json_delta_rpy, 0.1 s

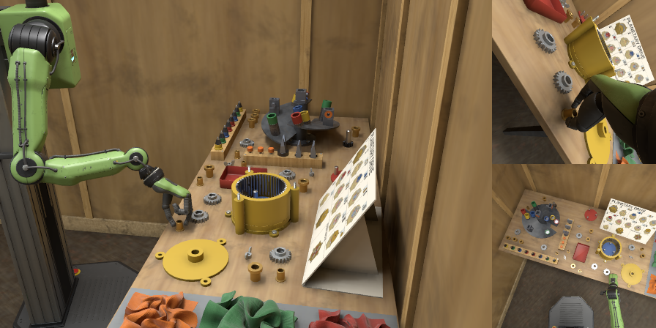R 431 -352 25, 1 -37 -93, 100 1 1, 11, tips 15 29 124, 15 65 125, 6 44 74, -10 40 65. Base. Camera 510 -1551 782, 9 90 -44, 99 -11 -2

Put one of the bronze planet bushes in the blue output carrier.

{"arm": {"grip": 0.07, "index": {"index_x": 0.1, "index_y": -0.9, "index_z": 0.0}}}
